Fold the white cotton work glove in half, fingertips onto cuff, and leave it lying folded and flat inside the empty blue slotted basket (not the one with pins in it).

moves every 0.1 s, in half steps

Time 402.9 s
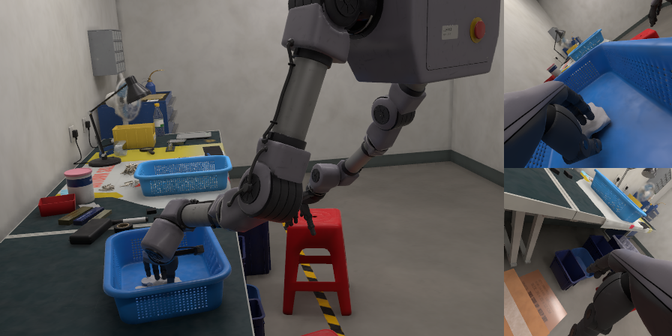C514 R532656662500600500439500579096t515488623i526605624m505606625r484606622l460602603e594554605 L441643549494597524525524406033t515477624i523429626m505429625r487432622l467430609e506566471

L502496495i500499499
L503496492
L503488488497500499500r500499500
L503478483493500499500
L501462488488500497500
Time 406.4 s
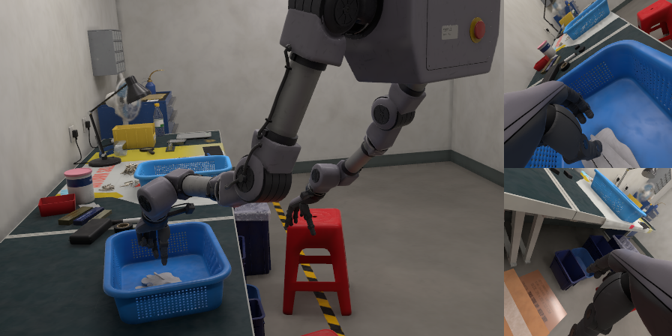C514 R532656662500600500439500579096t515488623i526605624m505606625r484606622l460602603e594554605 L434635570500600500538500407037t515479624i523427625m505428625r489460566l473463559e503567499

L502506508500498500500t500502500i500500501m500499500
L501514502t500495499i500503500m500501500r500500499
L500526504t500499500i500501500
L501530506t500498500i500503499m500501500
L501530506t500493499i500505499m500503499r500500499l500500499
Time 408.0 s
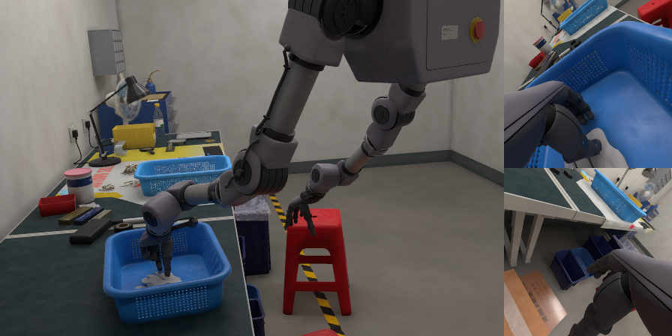C514 R532656662500600500439500579096t515488623i526605624m505606625r484606622l460602603e594554605 L435645573500600500538500408032t515477625i523429625m505430625r489460566l473463560e502565506

L504502500
L501506502
L501508502
L502508499
Lt500499500
Lt500498500i500501500m500501500
Lt500495500i500504500m500505500
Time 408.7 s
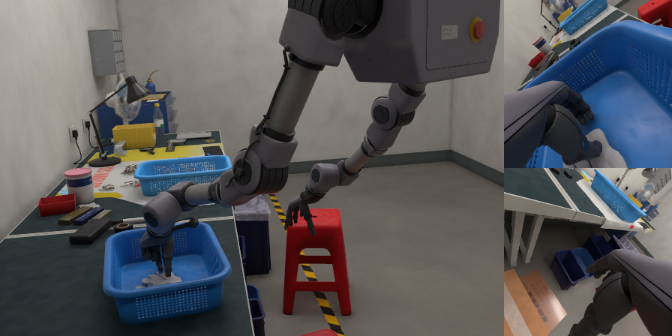C514 R532656662500600500439500579096t515488623i526605624m505606625r484606622l460602603e594554605 L435646573500600500538500408034t515479624i523430625m505430625r489460566l473463560e502565507

hold
Lt500495500i500504500m500505500
Lt500495500i500504500m500505500
Lt500495500i500504500m500505500
Lt500494500i500504500m500505500
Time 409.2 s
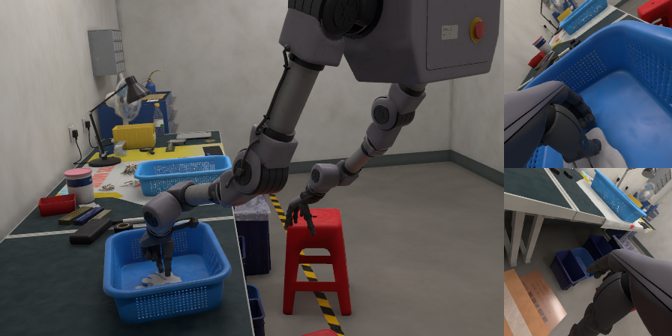C514 R532656662500600500439500579096t515488623i526605624m505606625r484606622l460602603e594554605 L435646573501600500538499408025t515476625i522435625m505437625r489460566l473463560e502565507

Lt500494500i500505500m500505500
Lt501494500i500505500m500505500
Lt501498500i500505500
Lt501495499i500501500m500501500
Lt501488497i500504499m500504498r500500498l500500498
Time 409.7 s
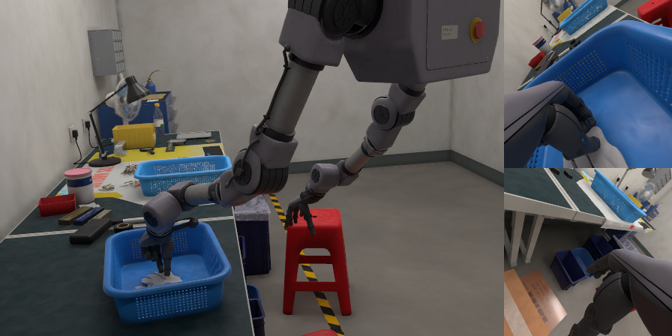C514 R532656662500600500439500579096t515488623i526605624m505606625r484606622l460602603e594554605 L434646573500600500538499408015t514473625i521442625m505444625r489460566l473463560e502565507

Lt502481495i499506498m500507497r500500497
Lt502481494i499507497m500507496l500500497
Lt502487496i500506498m500505498r500500497
Lm500504499r500500497l500500498
L502500499l500500498
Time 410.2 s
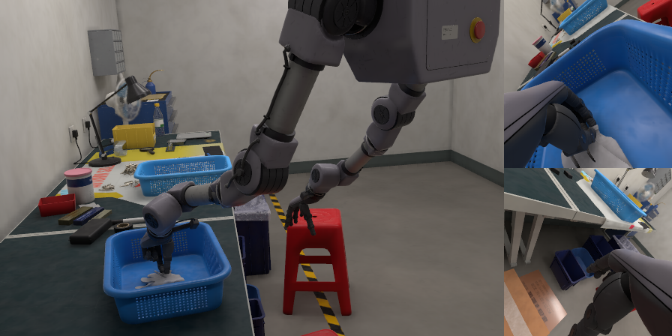C514 R532656662500600500439500579096t515488623i526605624m505606625r484606622l460602603e594554605 L435646573500600500538500408000t515460622i521445624m505449623r489460562l473463557e502565507

L502484499t502491497i499506498m500504499r500500497l500500498
L502466495t502491497l500500498
L502444490i499507498r500499497l500499498
L503432483t501494498l500499498
L505426478t501496500i500504499m500501500r500499498l500499498
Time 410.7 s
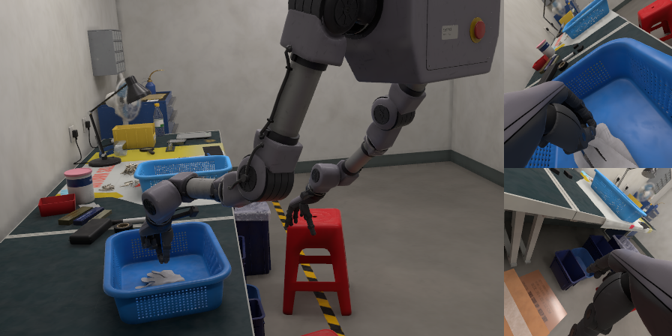C514 R532656662500600500439500579096t515488623i526605624m505606625r484606622l460602603e594554605 L435636571500600500538500408000t516457621i521447624m505451623r488459558l473462553e504567500

L509424472t499505503i500497501m500493503r500501506l500501505
L510422464t499505503l500501505
L511422457
L512420450r500500504l500500503
L514426447500502500500t500501500m500499500
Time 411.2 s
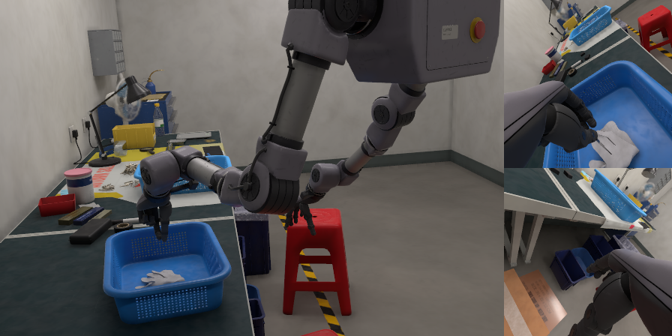C514 R532656662500600500439500579096t515488623i526605624m505606625r484606622l460602603e594554605 L438616561500600500538500408003t515462624i521444625m505445626r489460564l473463558e505568483

L513438449500506500500
L508466470
hold
hold
hold
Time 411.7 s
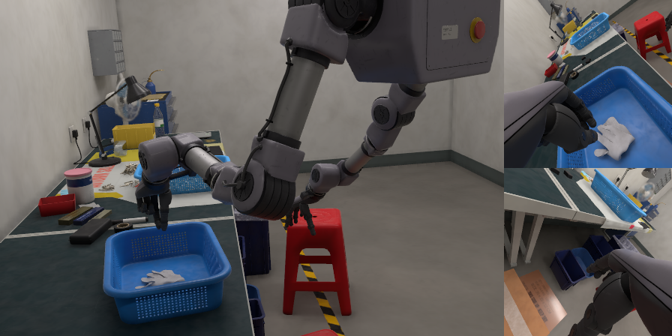C514 R532656662500600500439500579096t515488623i526605624m505606625r484606622l460602603e594554605 L440607555500600500536500407003t515462624i521444625m505444626r489460566l473463559e503565473

hold
L495520518500494500500t500502500i500498500m500498500
L491542537500488500500t500505500i501494500m500495500
L493554550500486500500t500509500i501491500m500491500
L493558545500486500500t500511500i501489500m500489500
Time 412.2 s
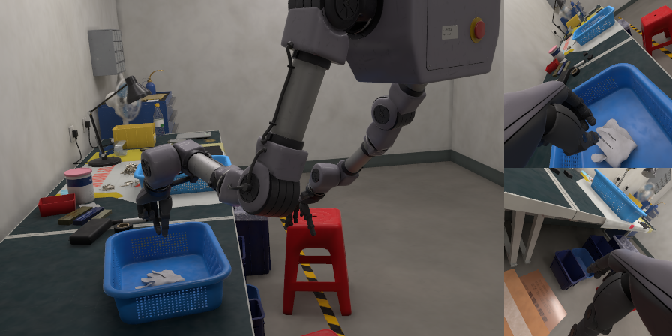C514 R532656662500600500439500579096t515488623i526605624m505606625r484606622l460602603e594554605 L439614561500600500542500409012t515467624i522439625m505440625r489460566l473463560e506568482

L490558540500486500500t500512500i501489500m500489500
L491558537501486502500t500512500i501489500m500489500
L492560535501484502500t500510500i501490500m500490500
L495564531498484501500
L495564527498484501500
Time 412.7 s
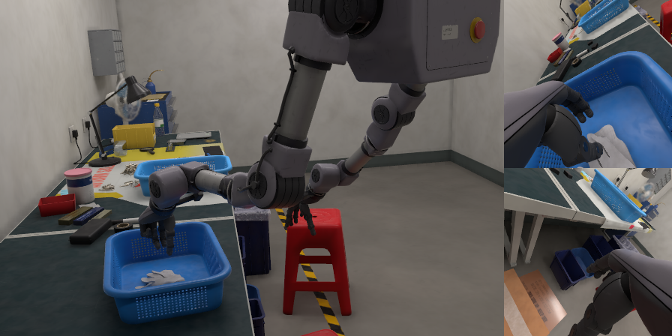C514 R532656662500600500439500579096t515488623i526605624m505606625r484606622l460602603e594554605 L437628569501600500553500415042t515482624i523424625m505424625r489460566l473463560e509569498

L495564527501486502500
L497560521
L496552515500496500500
L495544509
L496532506
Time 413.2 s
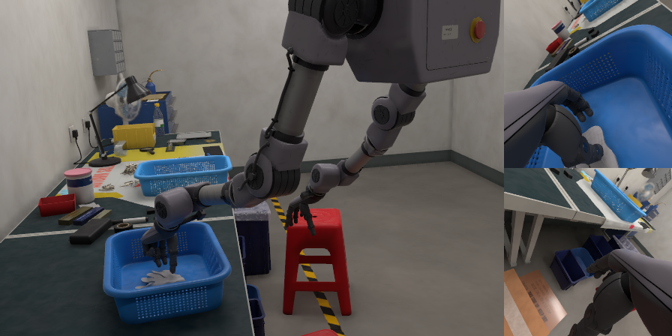C514 R532656662500600500439500579096t515488623i526605624m505606625r484606622l460602603e594554605 L435644575501600500559500420046t515483624i523422625m505422625r489460566l473463560e508567508

L501518502
hold
Lt501500500
hold
L502504499t501497500i500501500m500502500
Lt501495500i500505500m500505500
Lm500505500
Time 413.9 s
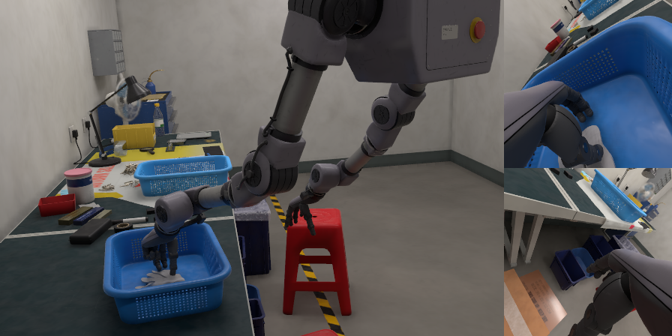C514 R532656662500600500439500579096t515488623i526605624m505606625r484606622l460602603e594554605 L435646575500600500559500420046t515484624i523423625m505423625r489460566l473463560e507566510

Li500505500m500505500
Lt500496500i500504500m500505500
Lt500496500i500504500m500505500
Lt500496500i500504500m500505500
Lt500495500i500504500m500505500
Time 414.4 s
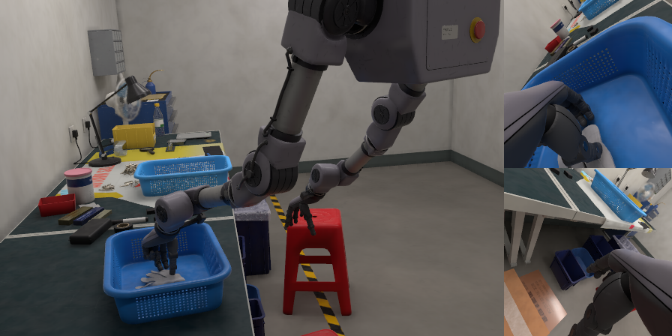C514 R532656662500600500439500579096t515488623i526605624m505606625r484606622l460602603e594554605 L435646575501600500559499420034t514481624i522431625m505432626r489460566l473463560e507566510

Li500504500m500505500
Lt501495500i500504500m500506500
Lt501495500i500504500m500506500
Lt501494500i500504500m500506500
Lt501494500i500505500m500505500
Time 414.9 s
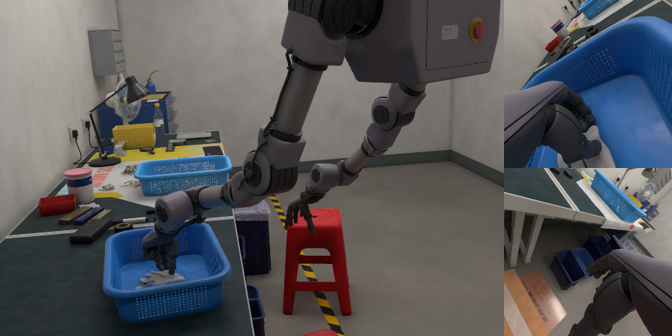C514 R532656662500600500439500579096t515488623i526605624m505606625r484606622l460602603e594554605 L435646575500600500559499420023t514477625i522437625m505441626r489460566l473463560e507566510

Lt501494500i500505500
Lt500494500i500505500
Lt500493500i500504500
Lt500493500
Lt501493500
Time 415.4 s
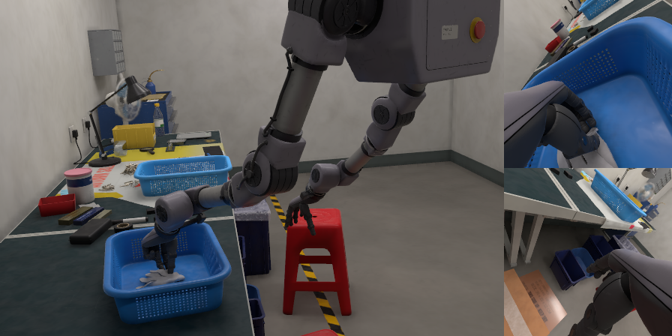C514 R532656662500600500439500579096t515488623i526605624m505606625r484606622l460602603e594554605 L435646575500600500559500420012t514470625i521443625m505444626r489460566l473463560e507566510

Lt501493500
Lt501494499i500502500m500503499
Lt501489496i500506498m500507497r500499498l500500498
Lt502486495i499508498m500509497r500500497
Lt501490497i500505499m500506498l500500497
